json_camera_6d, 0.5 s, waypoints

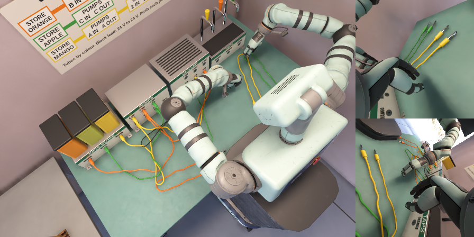R 351 -317 1136, 2 31 95, -77 61 -19, 20, tips 12 23 104, 18 55 105, 4 55 105. L 275 -163 1173, 6 28 96, -90 43 -7, 20, tips 12 -23 105, 18 -56 105, 4 -55 106. Base. Camera 1104, -10 -39 -92
{"right": {"position": [0.351, -0.317, 1.136], "rotation": [0.637, 0.728, -0.255, -0.771, 0.609, -0.186], "gripper": 0.020, "thumb": [0.012, 0.023, 0.104], "index": [0.018, 0.055, 0.105], "middle": [0.004, 0.055, 0.105]}, "left": {"position": [0.275, -0.163, 1.173], "rotation": [0.429, 0.859, -0.279, -0.901, 0.428, -0.070], "gripper": 0.020, "thumb": [0.012, -0.023, 0.105], "index": [0.018, -0.056, 0.105], "middle": [0.004, -0.055, 0.106]}, "base": [0.000, 0.000, 0.000]}

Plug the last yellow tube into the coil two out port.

{"right": {"position": [0.351, -0.317, 1.136], "rotation": [0.637, 0.728, -0.254, -0.771, 0.610, -0.184], "gripper": 0.020, "thumb": [0.012, 0.023, 0.104], "index": [0.018, 0.055, 0.105], "middle": [0.003, 0.056, 0.105]}, "left": {"position": [0.384, -0.088, 1.146], "rotation": [0.213, 0.927, -0.309, -0.972, 0.232, 0.025], "gripper": 0.020, "thumb": [0.013, -0.023, 0.105], "index": [0.018, -0.055, 0.106], "middle": [0.004, -0.056, 0.106]}, "base": [0.000, 0.000, 0.000]}
